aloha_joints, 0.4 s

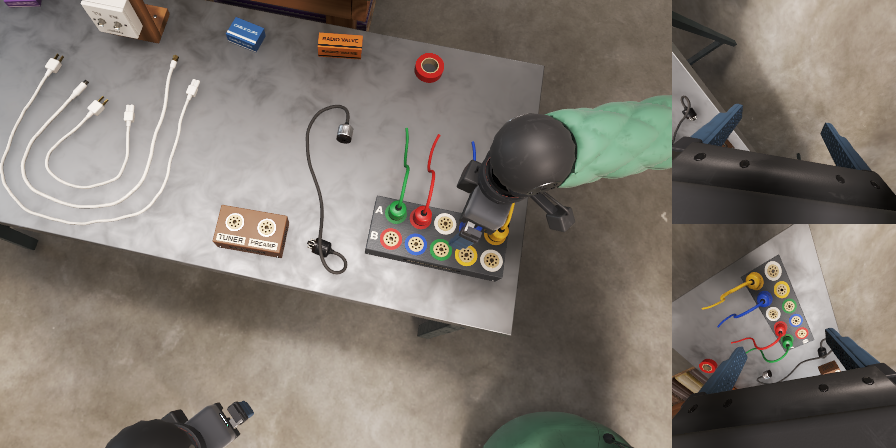R joints 87 21 -77 93 85 -99 39, 797 65 249, 4 3 -100, -53 85 0, 110. L joints 62 68 -46 100 85 -109 33, 725 554 247, -3 -3 -100, -9 100 -2, 110. Torso joints 619. Camera 717 365 967, 23 -15 -96, -54 -84 1
[1.083, 1.194, -0.802, 1.751, 1.476, -1.908, 0.570, 1.00, 1.513, 0.360, -1.351, 1.624, 1.487, -1.727, 0.686, 1.00, 0.619]

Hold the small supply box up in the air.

[1.240, 1.098, -0.985, 1.638, 1.485, -1.873, 0.673, 1.00, 1.519, 0.283, -1.382, 1.536, 1.438, -1.645, 0.142, 1.00, 0.619]
